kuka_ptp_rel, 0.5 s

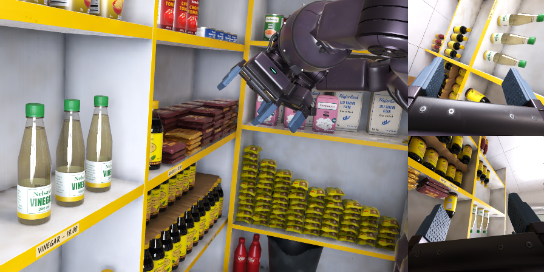R joints 127 46 -71 129 55 -80 45, 612 88 855, 40 43 -81, -88 42 -21, 94. L joints -26 115 79 134 58 -103 -1, 646 382 922, 44 59 -68, 72 23 66, 94. Torso joints 17. Camera 443 1261 1012, 30 -94 -18, -95 -32 8

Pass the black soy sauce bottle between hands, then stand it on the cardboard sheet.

R: PTP_REL {A1 -0.56, A2 0.34, A3 -6.81, A4 -1.94, A5 -12.63, A6 7.09, A7 -15.34}
L: PTP_REL {A1 -2.47, A2 4.96, A3 -6.45, A4 -0.48, A5 -16.63, A6 5.11, A7 -9.25}
